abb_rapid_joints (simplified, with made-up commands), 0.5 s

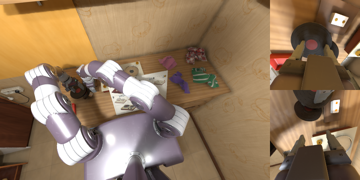R joints -44 64 6 59 -5 42 -43, 482 203 128, 15 7 -99, 99 0 15, 76. L joints 22 61 17 60 9 48 -28, 522 349 70, -5 -14 -99, 0 -99 14, 68. Torso joints 774. Base. Camera 7 -12 831, 46 -11 -88, -23 -97 0
T_ROB_R: MoveAbsJ [-44.1,63.8,5.7,58.8,-4.6,42.5,-42.8], v10, fine, tool0;
T_ROB_R: g_MoveTo 76.0;
T_ROB_L: MoveAbsJ [22.0,61.3,17.2,59.6,8.7,48.1,-28.3], v10, fine, tool0;
T_ROB_L: g_MoveTo 68.0;
Set_torso [774.2];
Set_base [0.0,0.0,0.0];

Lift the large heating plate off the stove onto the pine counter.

T_ROB_R: MoveAbsJ [-44.1,64.3,5.5,58.2,-4.5,42.9,-42.9], v10, fine, tool0;
T_ROB_L: MoveAbsJ [22.1,63.3,17.2,58.4,8.8,47.5,-28.6], v20, fine, tool0;
Set_base [0.1,-0.2,0.0];
